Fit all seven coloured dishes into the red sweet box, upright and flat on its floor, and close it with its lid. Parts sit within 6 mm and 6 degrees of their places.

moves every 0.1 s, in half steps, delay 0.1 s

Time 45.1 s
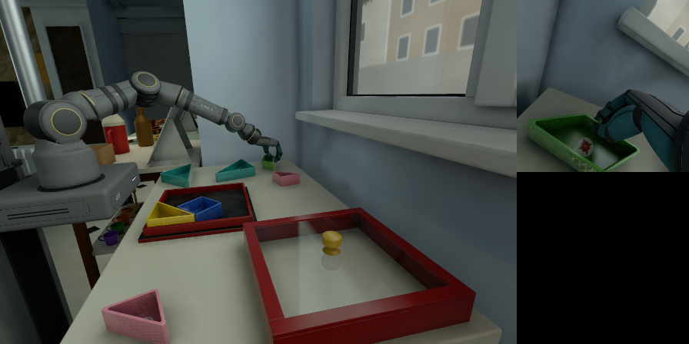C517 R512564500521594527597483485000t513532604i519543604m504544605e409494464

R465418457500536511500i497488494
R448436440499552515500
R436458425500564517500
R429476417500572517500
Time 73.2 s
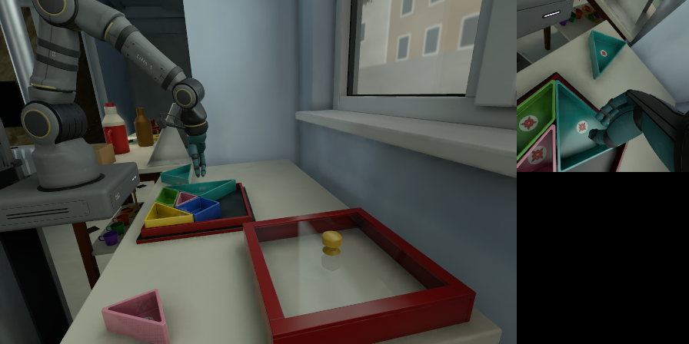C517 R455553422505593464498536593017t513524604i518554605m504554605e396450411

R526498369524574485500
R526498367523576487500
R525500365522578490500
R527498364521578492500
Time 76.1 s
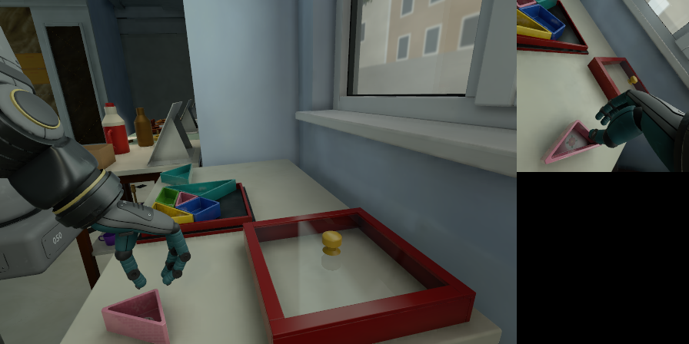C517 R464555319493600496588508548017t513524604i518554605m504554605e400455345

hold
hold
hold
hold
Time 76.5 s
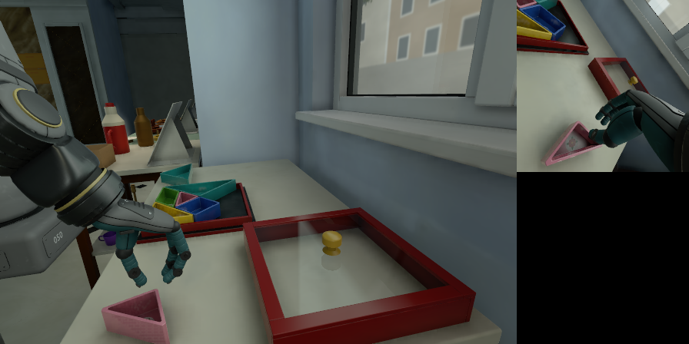C517 R464555320493600495588508548017t513524604i518554605m504554605e400455344

R502506499
R504514499
R504528499501500502500
R504540499
R502550499
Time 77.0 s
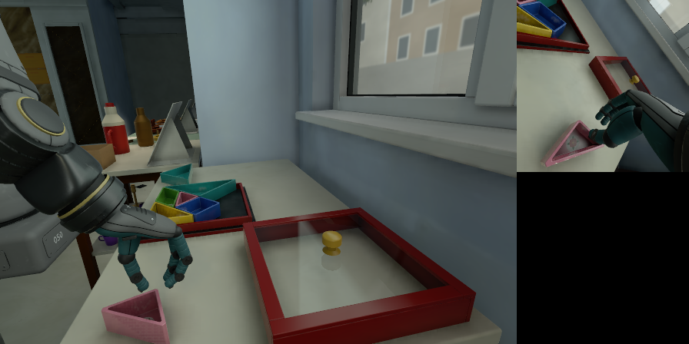C517 R464558320492600496587509548017t513524604i518554605m504554605e401456344

R502550499t500503500i500497500m500498500
R500542500t500505500i500495500m500496500
R500530500t500505500i500495500m500496500
R500518500t500505500i500495500m500496500
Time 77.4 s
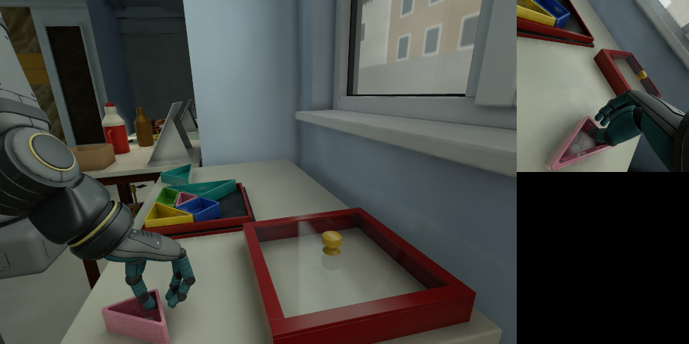C517 R464565320492600496587509548011t513527604i518551605m504552605e405459341

Rt500504500i500495500m500496500
Rt500504500i500494500m500496500
Rt499500500i500494500m500496500
Rt500499500i500496500m500495500
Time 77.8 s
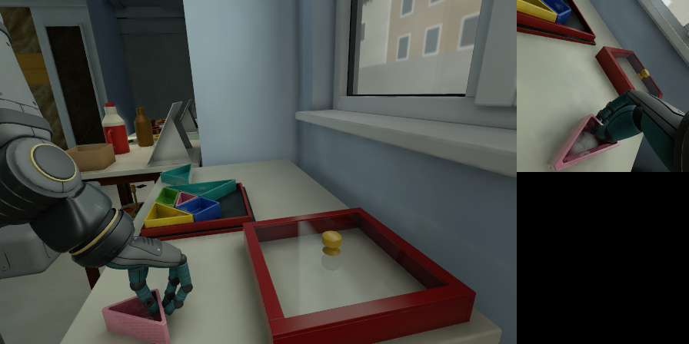C517 R464567320492600496587509548002t513531605i518546606m504547605e406460340

Ri500499499m500495500
R501494504t501508498i499495498m500500499
R503484509500498500500t501515495i499493497m500500498
R508464529500494500500t502521492i499491496m500498498
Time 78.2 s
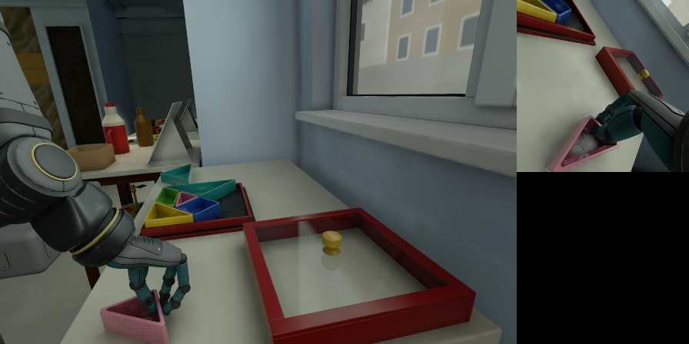C517 R464567320492600496587509548001t513530605i517542605m504544605e406460340

R515438558500488500500t502519492m500496498
R523424592500482500500t503519493
R531422619500478500500t504518493
R536440634500476500500
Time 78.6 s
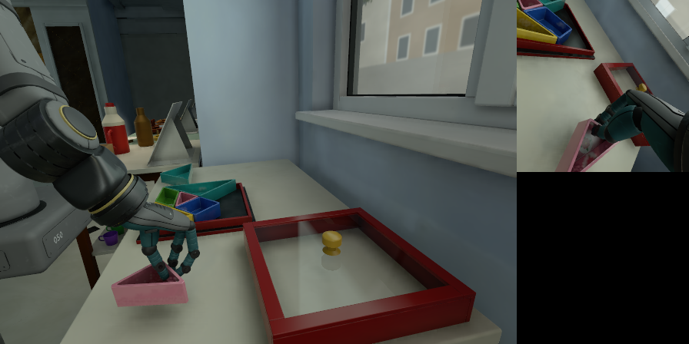C517 R467558329493600495584509553000t511531605i517541605m504545605e402456345

R536462640502474499500
R537480642502474499500
R538492644502474499500
R538496644500474500500
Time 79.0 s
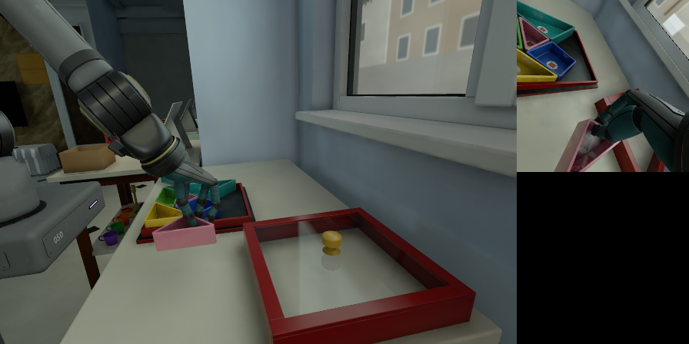C517 R473551351494600495576508564000t512531605i517541605m504545604e400453353

R538500646500472500500
R535500643500474500500
R535502636500474500500
R530504617500478500500
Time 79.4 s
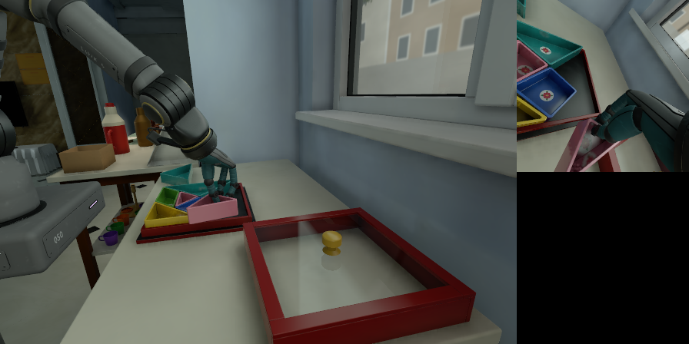C517 R478551374494600493565509575000t512531605i517541605m504545604e404454358

R522504590502484499500
R514504557502490499500
R507500530
Rt505519493i500494497
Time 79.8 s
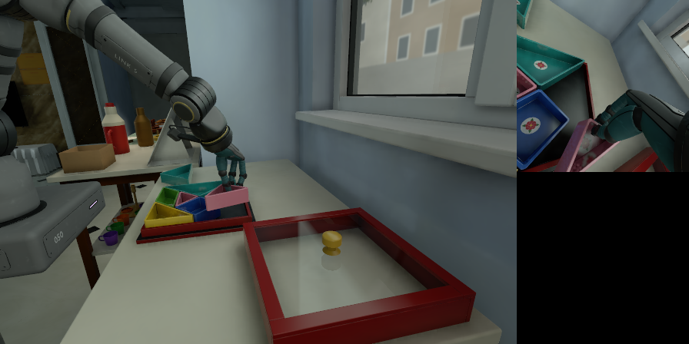C517 R482552389495600493559509581000t512531605i517541605m504545604e408457362

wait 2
R501500497
hold
R501500497498502501500
R502500499498506501500
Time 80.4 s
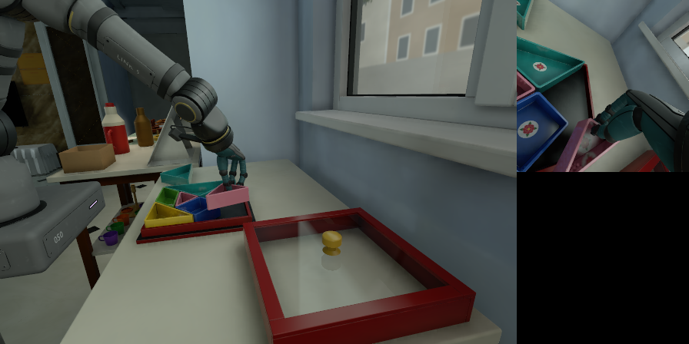C517 R482552389495600493558508581000t512531605i518541605m504545604e409457362

R502502499496512501500
R501504497496520499500
R501504497496524499500
R499504498496526499500
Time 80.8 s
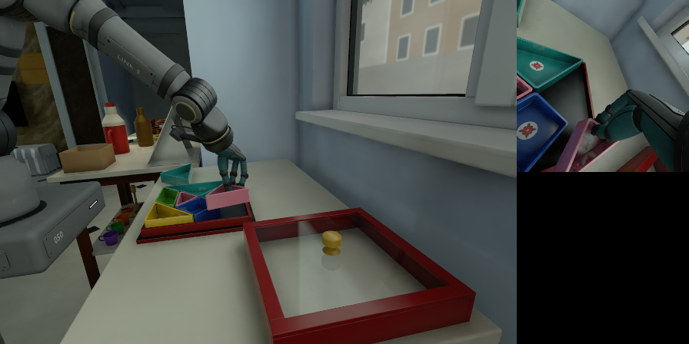C517 R482553389494600492562510578000t512531605i518541605m504545604e408457363

R500504500496520499500
R501504497496516499500
hold
hold
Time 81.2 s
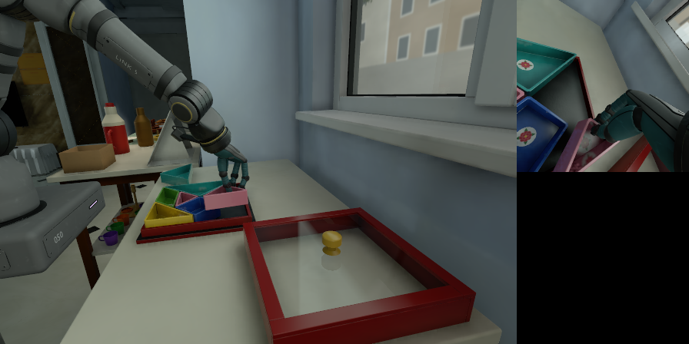C517 R482554389494599490571511569000t512531605i518541605m504545604e407456365

hold
hold
R500498500499500503500
R501500502499502503500
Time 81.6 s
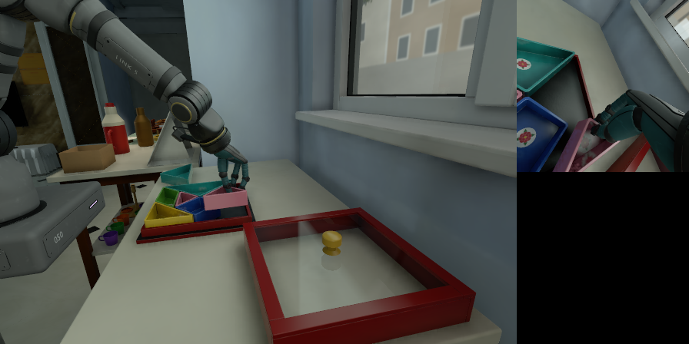C517 R482554389493599490573512568000t512531605i518541605m504545604e407456366

R501506502497502503500
R503514501496502501500
R502520499
R500524500498502501500
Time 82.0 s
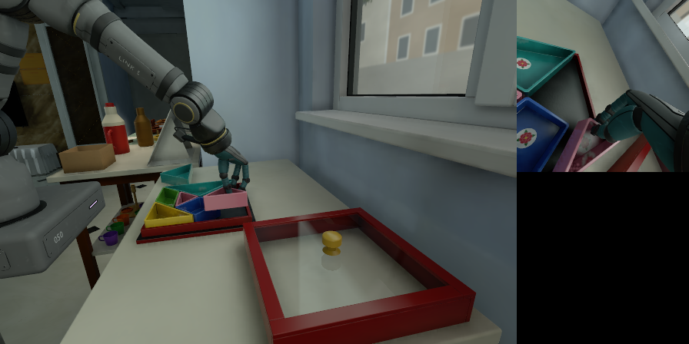C517 R482555389492599488573514567000t512531605i519541605m504545605e407457367

R496518501
R491512505
R490506508
R488502509
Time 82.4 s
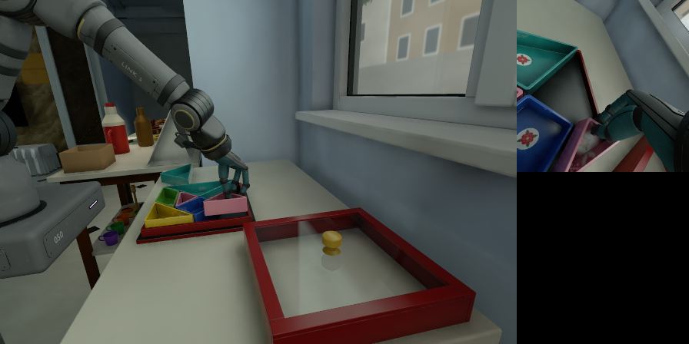C517 R482558390492599488574514566000t512531605i519541605m504545605e409458367

R492504507
R497508503
R498516501
R499522498t505519492
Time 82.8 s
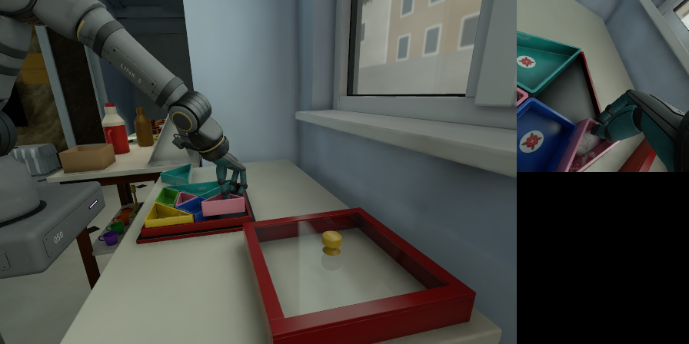C517 R481559391492599488574514566000t512531605i519541605m504545605e409458367

R499526498
R499526496
R497522492
R498514488
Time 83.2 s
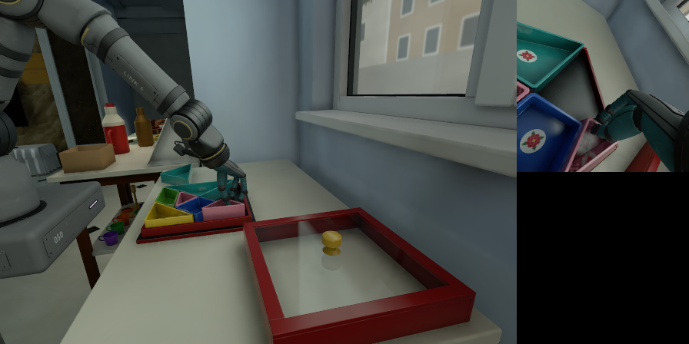C517 R481563391492599488574514566000t513531605i519541605m504545605e411459367

R496508489
R498502490
R497500492
hold
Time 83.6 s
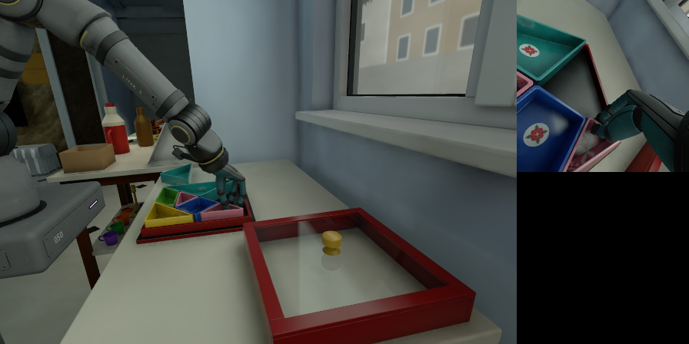C517 R480564389492599488574514566000t513531604i519542605m504545605e412460365

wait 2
R501502497t503514495i499494498m500496498
Rt501505498i499498499m500499499
Rt500499500i500501500m500501500
Rt500499500
R499498498t500499500i500503501m500502500
R499496498t500499500i500504501m500503500
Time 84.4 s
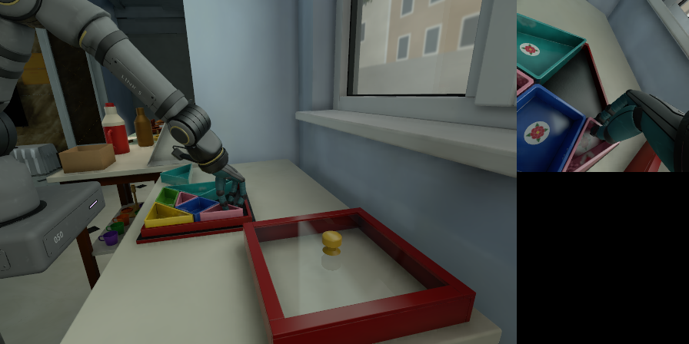C517 R480565389492599488574514566002t513529605i519542605m504546605e412460365

R500488500t500495500i500508501m500506501
R500476500t500498500i500511501m500503501
R500456500t500495499i500516499m500506500
R501440502t500498500i500512500m500503500
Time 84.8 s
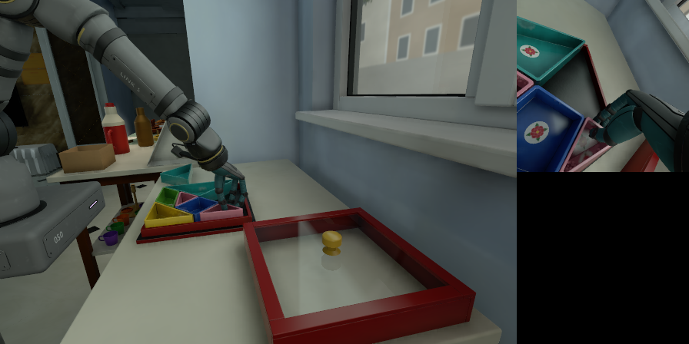C517 R480563389492599488574514566011t513526605i518549607m504551605e411459365

R496444508t500499500i500505499
R490458521501504502500i500498499
R475478548501510502500
R461490578501514502500
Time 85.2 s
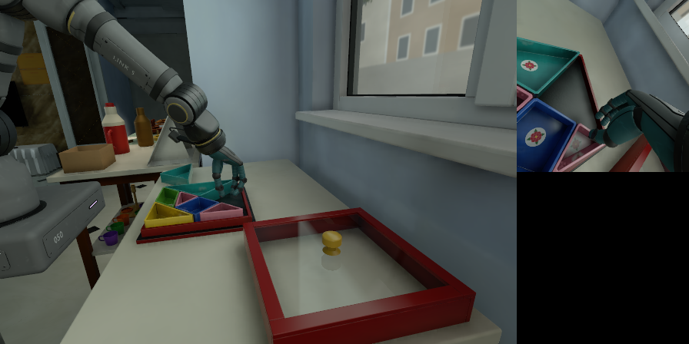C517 R479554390491599488574514565017t513524605i518556606m504554605e406456367

R445496605501520502500
R437498623501522504500
R431498632501524504500
R430500634501524504500
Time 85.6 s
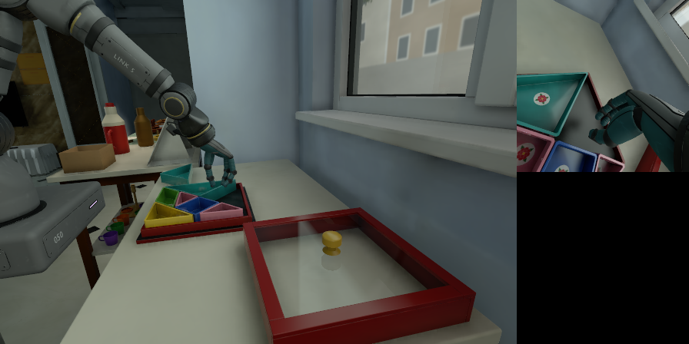C517 R470554407489599489581515557017t513524605i518554606m504554605e400454373

R431498636501526504500
R429498637501526504500e439514590
R429498637501526504500
R427498638499526504500
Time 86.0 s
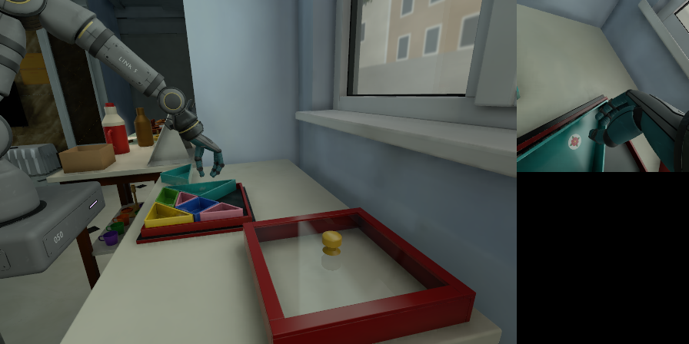C517 R459554428485599492587517546017t513524605i518554606m504554605e392454386

R429498637499526504500
R429498637499526504500
R429498637499526504500
R430500634499524504500
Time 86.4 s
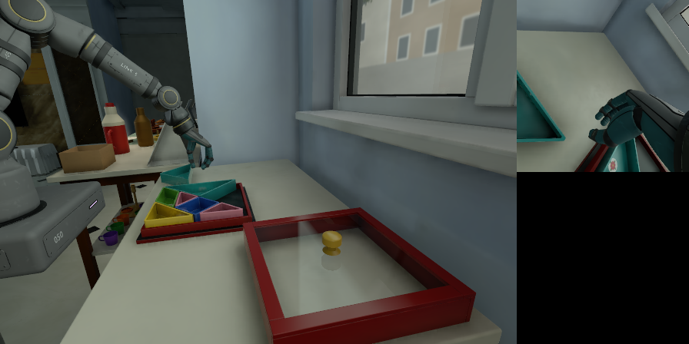C517 R448554450481598493592520533017t513524605i518554606m504554605e382459400

R435510624499522504500
R444520608499520504500
R458526577501514504500
R475526548501508502500
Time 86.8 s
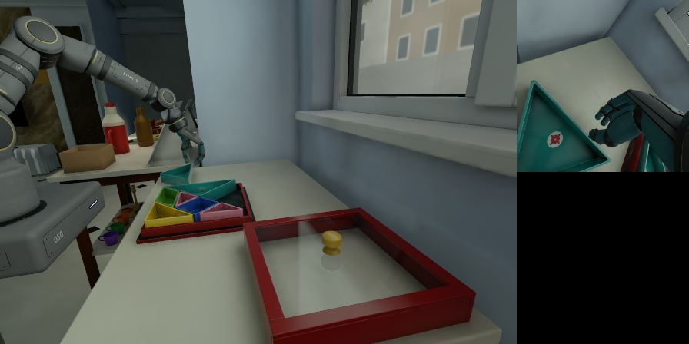C517 R437555470478597495595522521017t513524605i518554606m504554605e376468411

R489518521
hold
hold
hold
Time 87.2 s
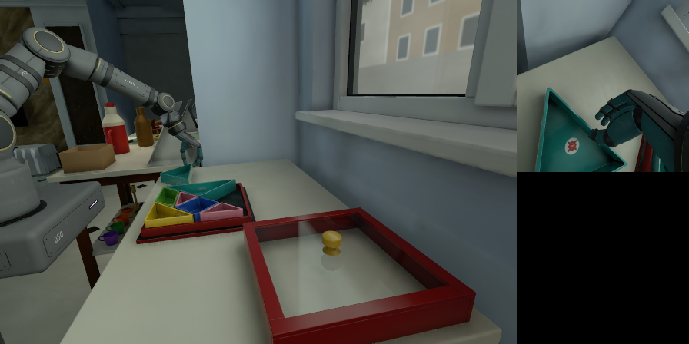C517 R435558474478597496596523519017t513524605i518554606m504554605e375473415

hold
hold
R501498497
hold
R503498497
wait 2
R501504496500502500500
R501514496
R501528496
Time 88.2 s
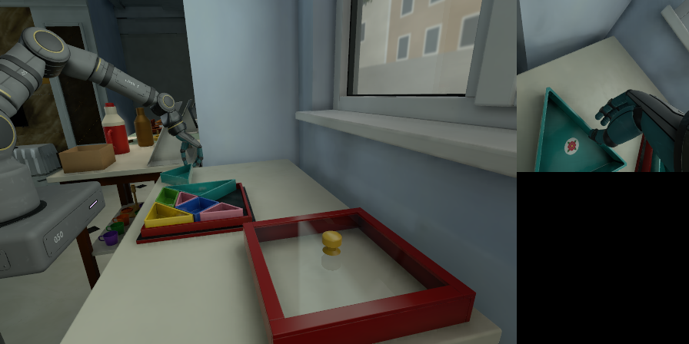C517 R435558474478597496596523518017t513524605i518554606m504554605e375472415

R501538496t500503500i500496500m500497500
R501538496t500505500i500494500m500495500
R501530497t500505500i500494500m500495500
R501518497t500505500i500493500m500495500
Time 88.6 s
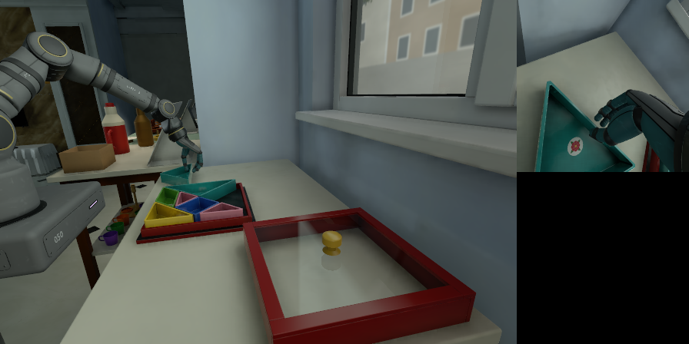C517 R435564474478597496596523518010t513528605i518550606m504550605e375474416

Rt500505500i500493500m500495500
Rt500500499i499494499m500495500
Rt500502499i499497499m500499500
Rt500506498i499496498m500500499
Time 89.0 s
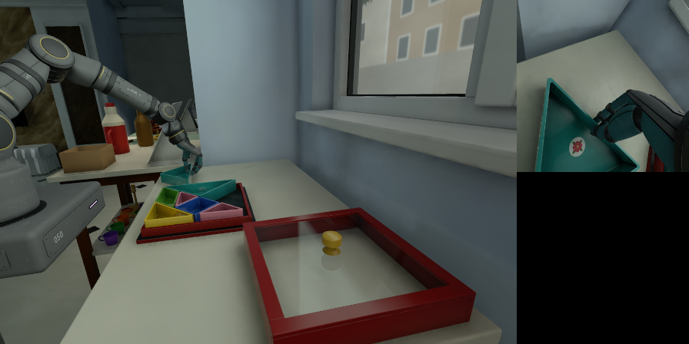C517 R435566474478597496596523518002t513529605i518544606m504545606e375475417

Rt501511497i500494498m500499499
R501492497t501513496i500492497m500498498
R501480497i499492497
R511456490
R522426473501500502500
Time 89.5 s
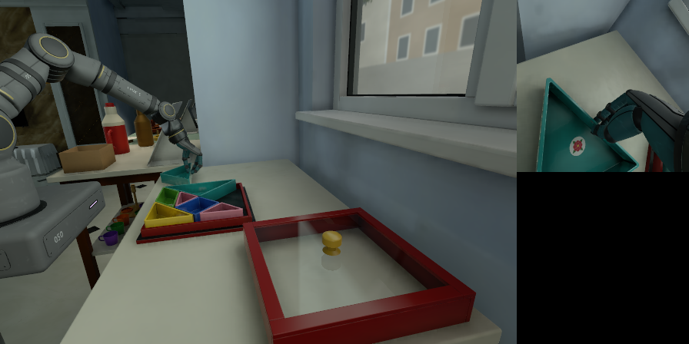C517 R435565473478597496596522518001t513531604i518544606m503545604e375475417

R545408447499500504500m500497499
R568404420500502506500
R586422396498502507500e538450448
R598448383499502509500
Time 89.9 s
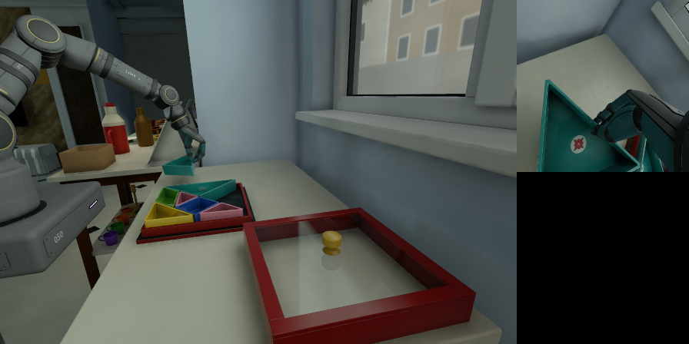C517 R442551465476597496595524517001t512531604i517544606m503545604e377468411

R601472376497502510500
R603488375497502510500
R605494374497500510500
R605498374499500509500
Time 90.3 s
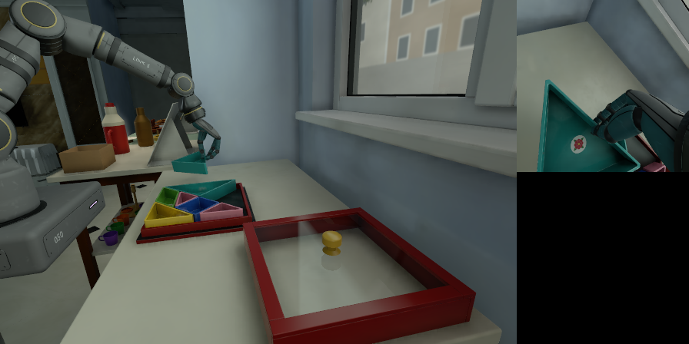C517 R458547446472596495594529516001t512531604i517544606m503545605e385462403

R605498374499502509500
R603498375499502509500
R601504376499502509500
R598516379
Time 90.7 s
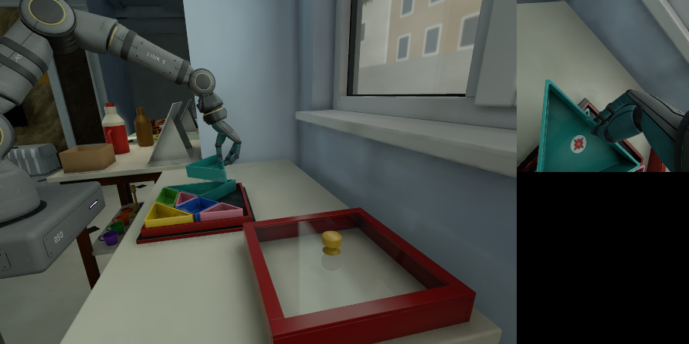C517 R474547426467594495593534515001t512531604i517544606m503545605e397462397

R587524394500502506500
R568528418499500504500
R544522446
R521512471499500503500
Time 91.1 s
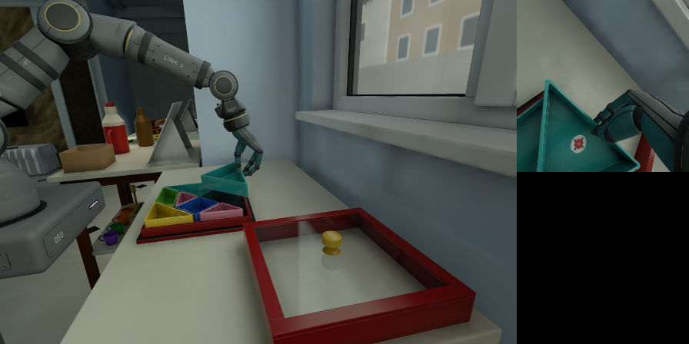C517 R488550410463593495592537515001t512531604i517544606m503545605e409467393

hold
hold
hold
hold
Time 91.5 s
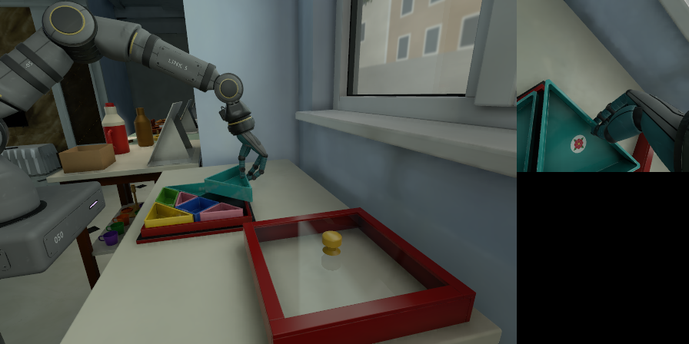C517 R489552408463593494592538514001t512531604i517544606m503545605e412469392

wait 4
R500500500
R501502502501502502500
R501510502499504503500
R501518502
R500524500499504503500
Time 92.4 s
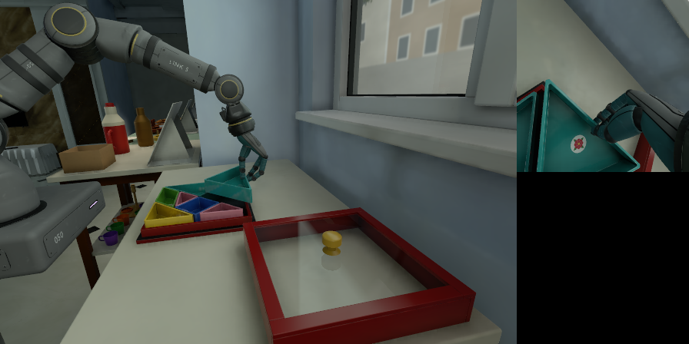C517 R489553409462592495591538513001t512531604i517544606m503545605e412469392

R500524500e505514513
R495518498
R490510497
R484506497
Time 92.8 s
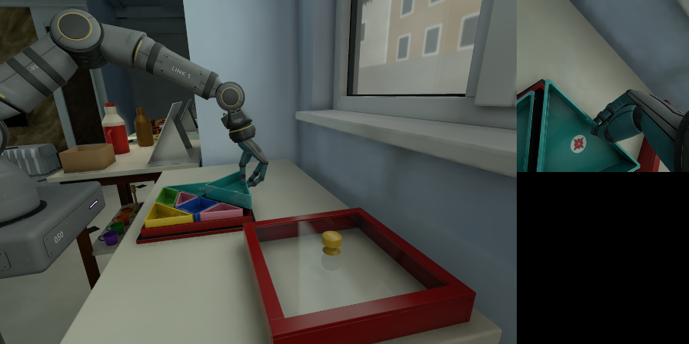C517 R489556409462592495591539512001t512531604i517544606m503545605e413471394

R480502497
R482498498
R486498497
R490504497
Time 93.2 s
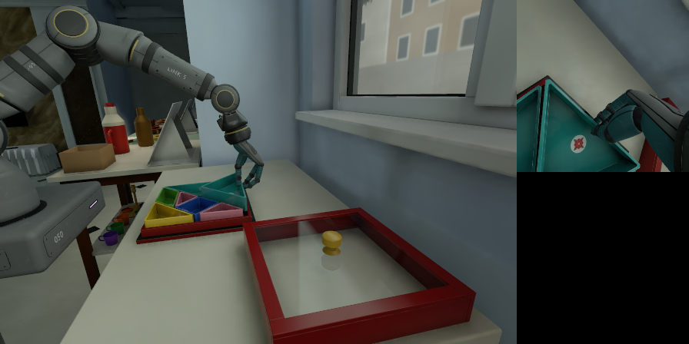C517 R486557409462592495591539512001t512531604i517544606m503545605e411470394

R495510498
R497516499
R500522500t500511496
R502526499
